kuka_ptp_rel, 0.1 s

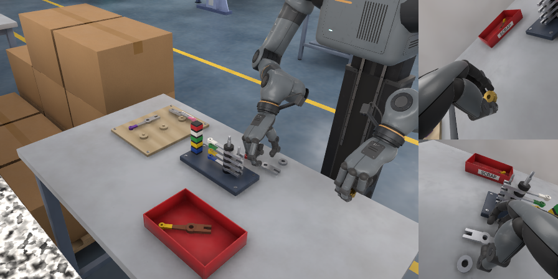R joints 14 20 -51 109 2 -70 69, 493 30 19, -6 32 -94, 100 -2 -7, 27, tips 17 16 108, 27 76 109, 6 43 74, -13 40 67. L joints 78 95 -122 131 9 -36 99, 475 279 76, 1 0 -100, -100 4 -1, 21, tips 17 -27 123, 25 -65 125, 6 -64 125, -14 -42 56. Torso joints 691. Base. Camera 1130 561 619, -53 -65 -55, -78 62 2

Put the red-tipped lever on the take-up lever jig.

R: PTP_REL {A1 -0.26, A2 -0.07, A3 -0.19, A4 -0.73, A5 -0.34, A6 0.85, A7 0.09}
R: GRIP(24.2)
R: SET_thumb({thumb_x 0.0, thumb_y 3.0, thumb_z 0.0})
R: SET_index({index_x 0.3, index_y -3.1, index_z 0.1})
L: GRIP(6.4)
